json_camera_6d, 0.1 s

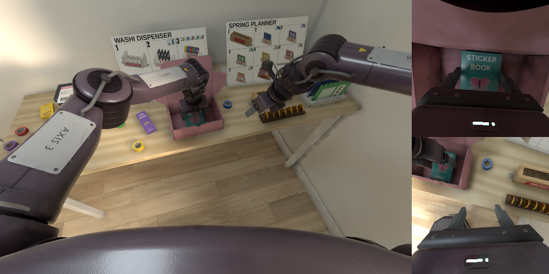R 185 -102 631, -23 23 95, 83 -47 31, 67. L -57 -101 800, -6 34 94, 96 -23 15, 89. Base. Head 0 56. Camera 639, 0 -56 -83
{"right": {"position": [0.185, -0.102, 0.631], "rotation": [-0.513, -0.854, 0.082, 0.828, -0.468, 0.309], "gripper": 0.067}, "left": {"position": [-0.057, -0.101, 0.800], "rotation": [-0.265, -0.911, 0.317, 0.962, -0.229, 0.148], "gripper": 0.089}, "base": [0.000, 0.000, 0.000], "head": [-0.001, 0.977]}

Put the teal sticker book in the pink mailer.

{"right": {"position": [0.186, -0.102, 0.632], "rotation": [-0.513, -0.854, 0.083, 0.828, -0.467, 0.310], "gripper": 0.067}, "left": {"position": [-0.055, -0.096, 0.808], "rotation": [-0.257, -0.912, 0.320, 0.964, -0.221, 0.145], "gripper": 0.105}, "base": [0.000, 0.000, 0.000], "head": [0.001, 0.977]}
